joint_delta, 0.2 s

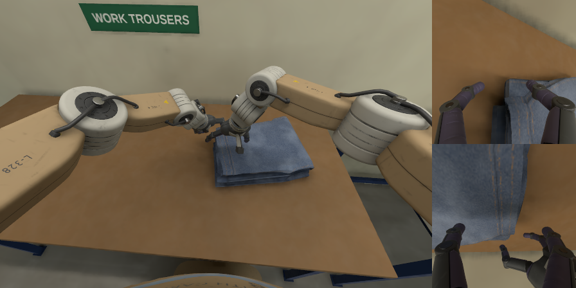R joints 83 -3 -85 54 -66 -21 43, 539 -12 935, 37 19 -91, -17 98 13, 126, tips 0 -75 146, 0 74 146. L joints 84 -6 -125 41 -30 -4 -104, 642 55 895, 60 -21 -77, 17 -91 38, 71, tips 0 46 146, 0 -41 147. Torso joints 548. Base. Head 3 49. Camera 99 5 1414, 66 4 -75, 6 -100 0

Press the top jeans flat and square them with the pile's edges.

R498499499500504498500500t500501500i500499500 L497498499495502499499505t500500500i500495500 B500500500
